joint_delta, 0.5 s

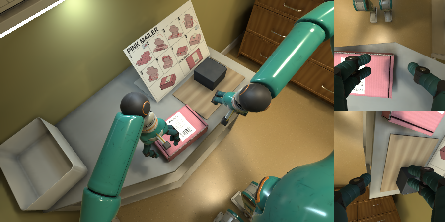R joints 145 61 -99 131 93 -86 83, 428 -136 178, 35 -24 -90, 92 28 28, 58, tips 0 -38 146, 12 37 147, -12 37 147. L joints 115 60 -68 95 114 -103 -32, 471 139 185, -25 -4 -97, 9 99 -6, 59, tips 0 39 146, 12 -38 147, -12 -38 147. Torso joints 386. Base. Camera 291 210 792, 40 -25 -88, -68 -73 -10

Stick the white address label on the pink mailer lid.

done
